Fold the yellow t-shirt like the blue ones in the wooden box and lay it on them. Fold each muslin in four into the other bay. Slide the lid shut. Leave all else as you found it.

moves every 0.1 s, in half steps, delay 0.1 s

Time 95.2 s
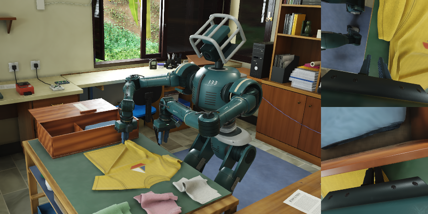C519 R462687638493599511582500558005e466622706 L510679622493599509419500442021e555624553

L485532517498500499500
L493516510
hold
hold
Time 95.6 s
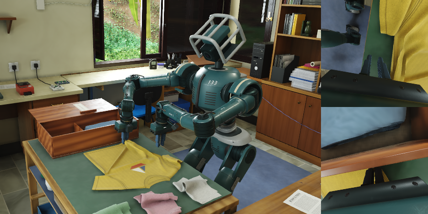C519 R462687638493599511582500558005e466622706 L508683624494599508419500442019e553626556

L501500498
hold
hold
L500508500
L500516500e499500502
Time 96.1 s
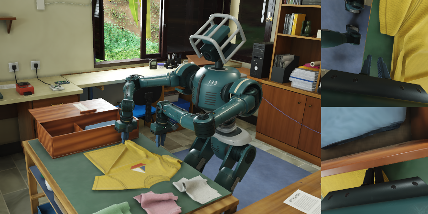C519 R462687638493599511582500558005e466622706 L508683624494599509419500442019e553627556

L500518500
L498516499
L500518500
L500516500500502500500
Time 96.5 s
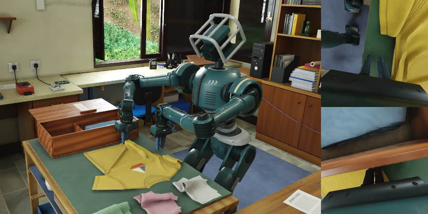C519 R462687638493599511582500557005e467621706 L508687624494599509419500442019e553628556

hold
L498502499
hold
hold
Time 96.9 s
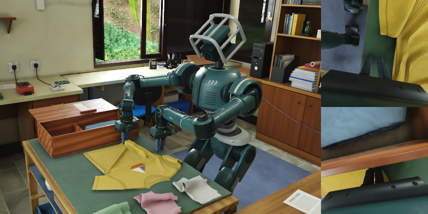C519 R462687638493599511582500558005e466621706 L508689624494599509418500443019e553628556

L502500501
L501506503
L499512502
L499514502
L500516500
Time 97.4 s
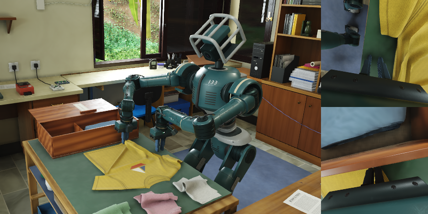C519 R462687638493599511582500558005e466621706 L508689624494599509418500443019e553629557

L500518500
L500520500
L500522500
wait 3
L500520500
hold
hold
L499522502
hold
hold
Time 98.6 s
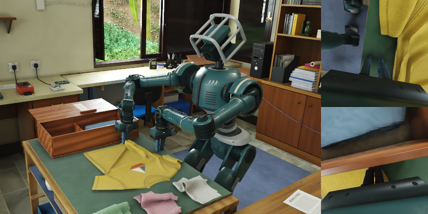C519 R462687638492599511582500558005e466622706 L508690624494600508418500443019e553629557

R498496499
R498494499
R498490499
R499488497
R497488496
R497486496
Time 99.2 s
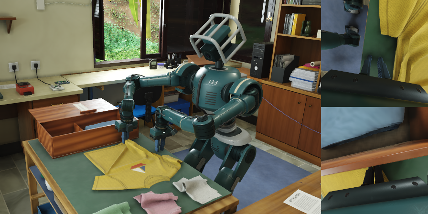C519 R462687638493599511582500557005e466621706 L508690624494600508418500443019e553629557

R497484496
R497482496
R496480494
R496478494
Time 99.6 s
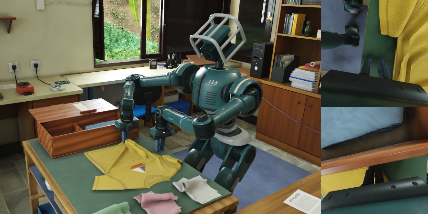C519 R462686638493599511582499557005e466621706 L508690624495600508418500443019e553629557

R496476494
R496474494
R496472494
R497472492
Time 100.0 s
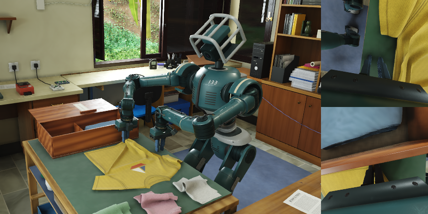C519 R462686639493599511582499557005e466621707 L508690624495600508418500443019e553629557

R497470492
R497468492
R497466492
R498464490
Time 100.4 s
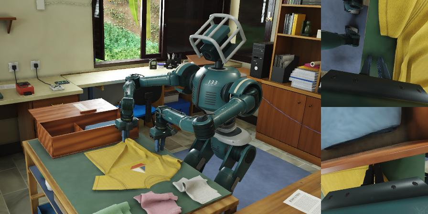C519 R462685639493599512582499557004e466620707 L508690624495600508418500443019e553629557

R498466490
R496464489 L500520500
R496462489
R499464488
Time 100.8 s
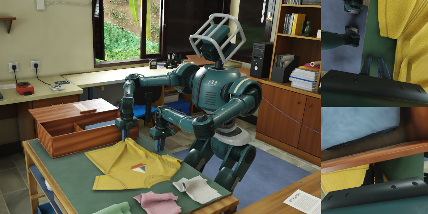C519 R462683639493599511582499557004e466620707 L508690624495600508418500443019e553629557

R497470492
R497468492
R497466492
R497464492
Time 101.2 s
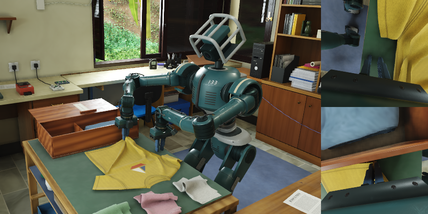C519 R463682639494599511582499557004e466619707 L508690624495600508418500443019e553629557

R498462490
R498462490
R496460489
R496458489
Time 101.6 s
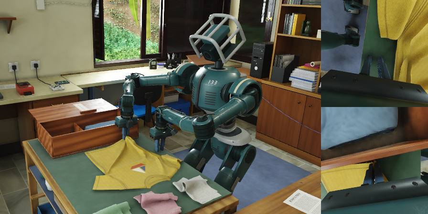C519 R463681639494599512582498557004e466619707 L508690624495600508418500443019e553629557

R496456489498500504500
R496454489
R497454487
R503500499500500500500
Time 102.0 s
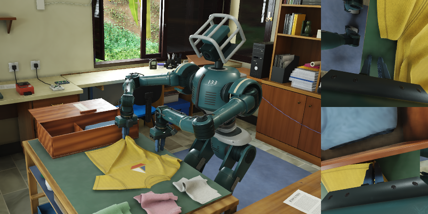C519 R463681639494599512582498557004e466619707 L508690624495600508418500443019e553629557

hold
R501486498
hold
L500522500
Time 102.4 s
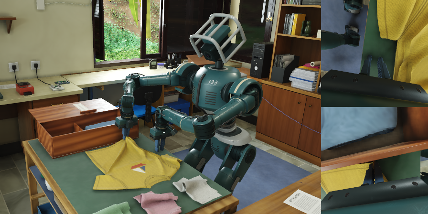C519 R463682639494599512582498557004e466620707 L508690624494600508418500443019e553629557

hold
hold
R503492499
R504494502501500503500
R507498504
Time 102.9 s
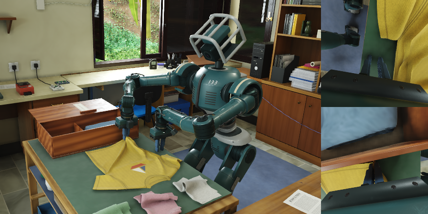C519 R463682639493599512582498557004e466620707 L508690624494600508418500443019e553629557

R511502505503500504500
R512506506503500504500
R511508505503500504500
R508508506
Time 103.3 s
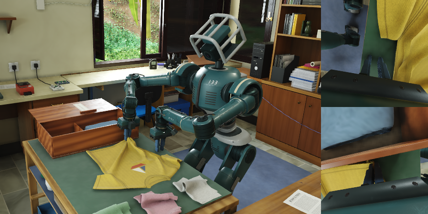C519 R465684640490599513582500557004e466621707 L508690624494599508418500443019e553629557

R506506505502498501500
hold
hold
hold
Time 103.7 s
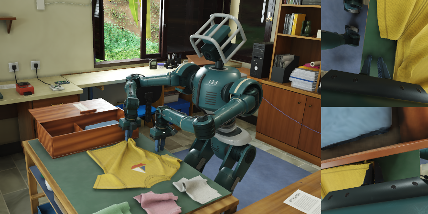C519 R466685641489598514581501558004e467621707 L508690624494599508418500443019e553629557

hold
R500500500
R504500502
R505500503
R506502505
R506502505
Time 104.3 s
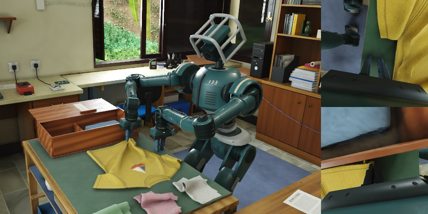C519 R467685641489598514581501558004e467621708 L508690624494599508418500443019e553629557

R508500506
R508500506
R508500506503502499500
R510500507
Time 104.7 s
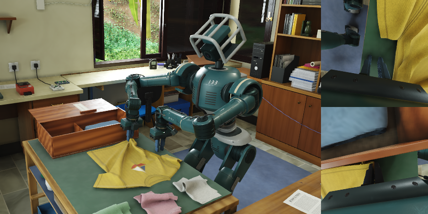C519 R468685642489598514582501558004e467621709 L508690624494599508418500443019e553629557

R512500508
R512500508
R513500509
R515500510
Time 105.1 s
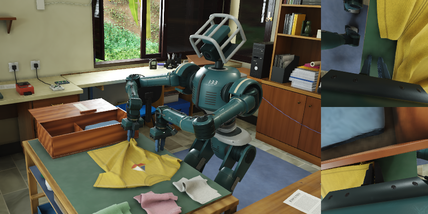C519 R469686643488598513582503557004e467622710 L508690624494599508418500443019e553629557

R517500511
R519500512504500496500
R521500513
R521500513 L500520500
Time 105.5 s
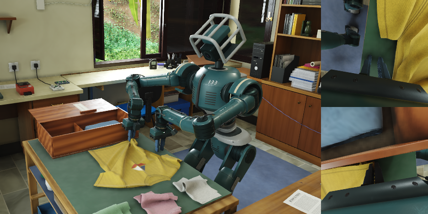C519 R470686644486598513582504557004e467622710 L508690624494600508418500443019e553629557

R522500513
R525498517
R527500518
R529500519509500491500
